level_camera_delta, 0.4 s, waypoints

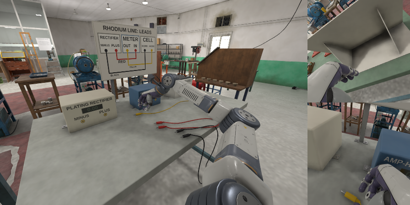R -65 301 603, -38 88 -27, -57 0 82, 11, tips 18 29 107, 18 65 108, 6 43 74, -10 40 66, -22 39 60. L -494 159 -229, 0 100 0, 82 0 -57, 96, tips 15 12 123, 21 -106 124, 4 -106 125, -13 -107 122, -28 -104 102. Head -55 23. Camera 335, 0 39 92, 100 0 0

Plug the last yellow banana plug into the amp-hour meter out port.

R485541500500520500501t500500500i500500500m500500500r500500500l500500500 L500500500
